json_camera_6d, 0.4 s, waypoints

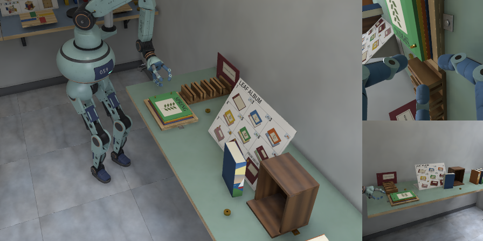R -95 -214 2134, 44 83 -35, 39 17 90, 43, tips 0 -29 146, 25 15 147, -26 15 147. Base. Camera 1198, 0 -79 -61
{"arm": {"position": [-0.095, -0.214, 2.134], "rotation": [-0.805, 0.537, 0.253, 0.395, 0.166, 0.904], "gripper": 0.043, "thumb": [0.000, -0.029, 0.146], "index": [0.025, 0.015, 0.147], "middle": [-0.026, 0.015, 0.147]}, "base": [0.000, 0.000, 0.000]}

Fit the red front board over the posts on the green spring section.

{"arm": {"position": [-0.081, -0.249, 2.150], "rotation": [-0.524, 0.692, 0.496, 0.741, 0.085, 0.666], "gripper": 0.042, "thumb": [0.000, -0.029, 0.146], "index": [0.025, 0.015, 0.147], "middle": [-0.025, 0.016, 0.147]}, "base": [0.000, 0.000, 0.000]}
